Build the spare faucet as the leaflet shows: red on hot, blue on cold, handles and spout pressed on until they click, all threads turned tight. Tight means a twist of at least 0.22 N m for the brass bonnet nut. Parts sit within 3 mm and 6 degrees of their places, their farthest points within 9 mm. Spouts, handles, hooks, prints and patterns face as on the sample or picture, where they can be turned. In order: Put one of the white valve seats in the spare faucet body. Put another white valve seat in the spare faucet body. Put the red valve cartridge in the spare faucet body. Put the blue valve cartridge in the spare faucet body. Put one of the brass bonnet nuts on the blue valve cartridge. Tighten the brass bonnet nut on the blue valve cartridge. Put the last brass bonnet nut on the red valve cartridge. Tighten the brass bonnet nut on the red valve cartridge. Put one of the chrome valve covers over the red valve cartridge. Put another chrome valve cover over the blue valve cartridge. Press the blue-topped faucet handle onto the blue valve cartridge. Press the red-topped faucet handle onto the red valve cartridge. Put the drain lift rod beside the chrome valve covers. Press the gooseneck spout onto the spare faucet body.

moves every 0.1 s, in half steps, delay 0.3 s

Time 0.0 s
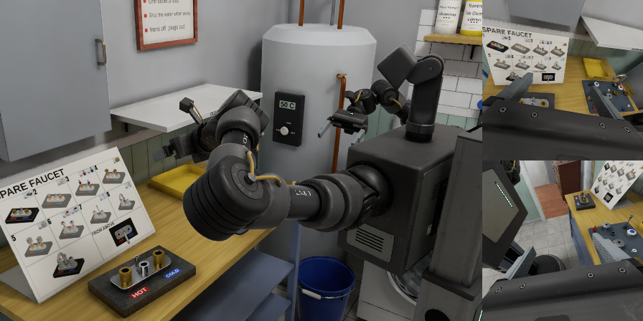C521 R580617595443542429421495560110e673623642 L462595505445548568577496564110e495572398

hold
R500496500 L500498500
R500490500e500490500 L500490500e500490500
R500480500e500478500 L500478500e500478500
R500468500e502468500 L500468500e500468500
R500458500e498460500 L500458500e502460500
R500448500e496454503 L500450500e504452499
R500448500e496454501 L500448500e504452499
R502454500e498456500 L502454500e502454500
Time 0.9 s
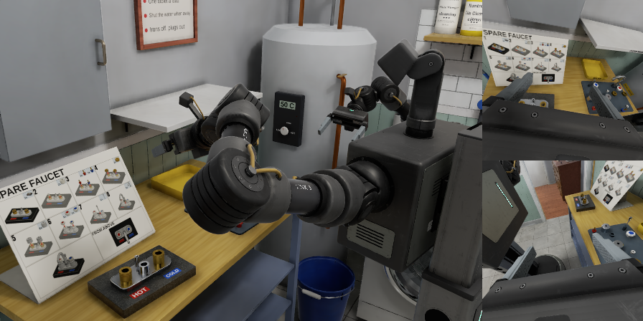C521 R580613595443542429421495560110e673620642 L462591505445548568577496564110e495569398

R502458500e500458500 L502458500e500458500
R500460500e500460500 L500460500e498460500
R500458500e500458500 L500458500e500458500
R500458500e500458500 L500458500e500458500
R500458500e500458500 L500458500e500458500
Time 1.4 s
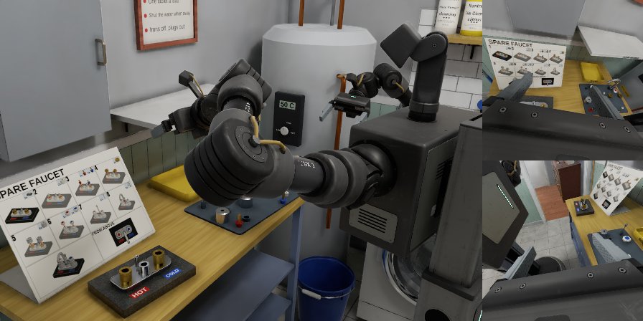C521 R580601595443542429421495561110e672609643 L462580505445548568577496564110e496557398

R500460500e500458500 L500460500e498460500
R500456500e500456500 L500456500e500456500
R500456500e500456500 L500456500e500456500
R500458500e500458500 L500456500e500458500
R500460500e500458500 L500458500e500460500
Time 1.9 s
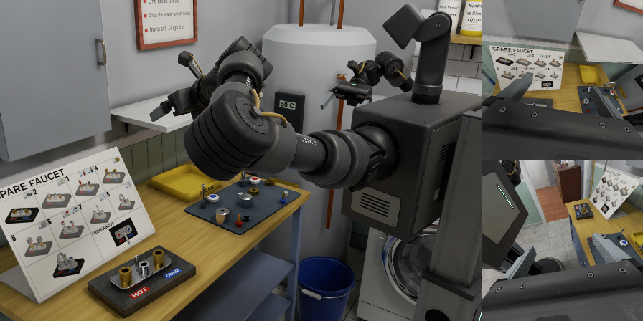C521 R580591595443542429421495560110e672598643 L462569505445548568577496564110e496547398

R500460500e500460500 L500460500e500460500
R500460500e500460500 L500460500e500460500
R500460498e500460500 L500460500e500460500
R500460498e500460500 L502460500e500460500
R502460500e502460500 L502462500e500462500
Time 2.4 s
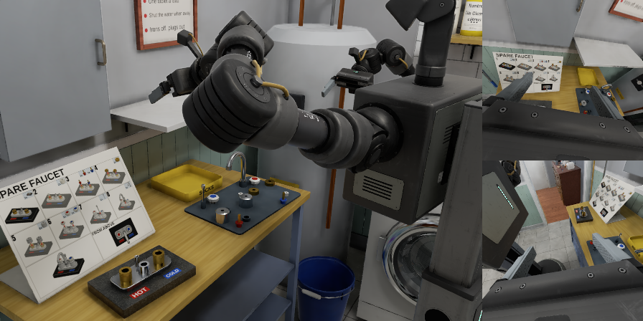C521 R580581595443542429421495560110e672588643 L462559505445548568577496564110e496537398

R502460500e500462500 L500460500e500462500
R500462500e500462500 L500462500e500462500
R500462500e500462500 L500462500e500460500
R500462500e500460500 L500460500e500460498
R500460500e500460500 L500460500e498460500
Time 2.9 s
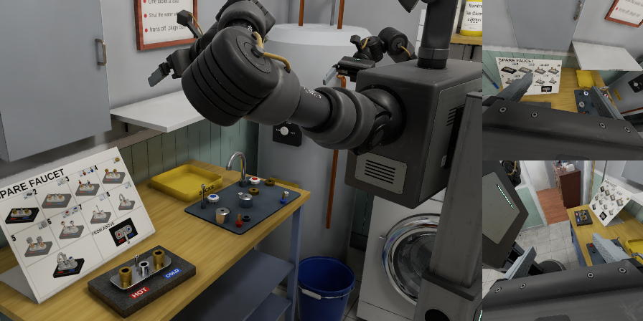C521 R580571595443542429421495561110e672578643 L462549505445548568577496564110e496527398

R500462500e502460500 L500462500e496462499
R500472500e504464497 L500472500e494470499
R500484500e504478497 L500484498e496482499
hold
L500498500
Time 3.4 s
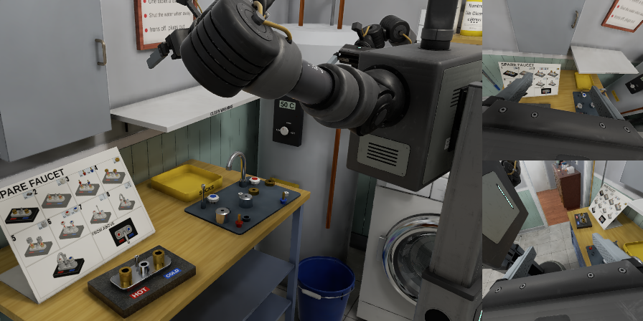C521 R580561595443542429421495560110e672568642 L462539505445548568577496564110e495517398

hold
hold
hold
hold
B500500503
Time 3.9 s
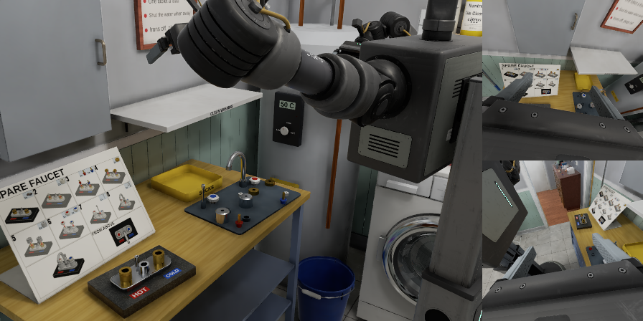C521 R580560595443542429421495560110e673566642 L462538505445548568577496564110e495514398

B500500511
B500500521
B500500530
L499500496 B500500539
B500500547
R498498498 L499500496 B500500554
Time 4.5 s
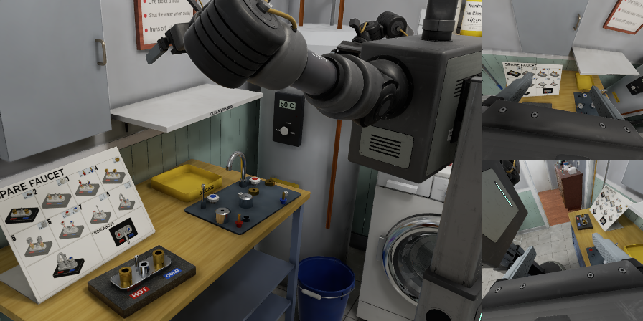C521 R577559594445542428419495558110e668566644 L462537501443548566575497566110e498514394

B500500560
B500500567
R500500498 L502498498 B500500573
B500500576
B500500580
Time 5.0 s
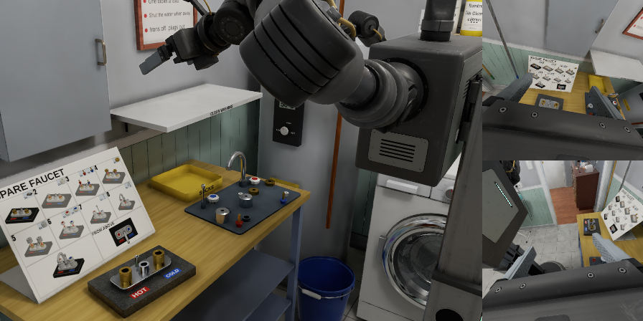C521 R557559584461542418409495540110e632566652 L463538469431548554560496580110e524515370

B500500582
B500500584
B500500582
B500500582
B500500581
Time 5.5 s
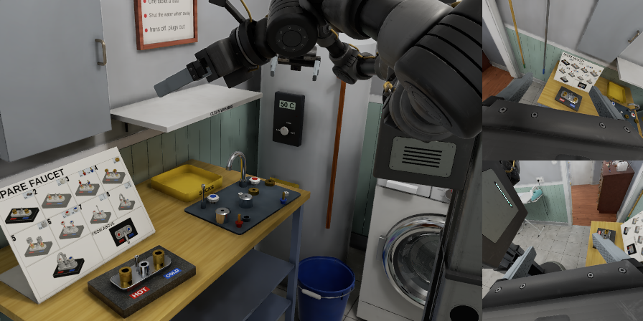C521 R536559565484542411401495515110e595566651 L476537429419548534537496593110e556515351

B500500577
B500500573
B500500568
B500500563
B500500555
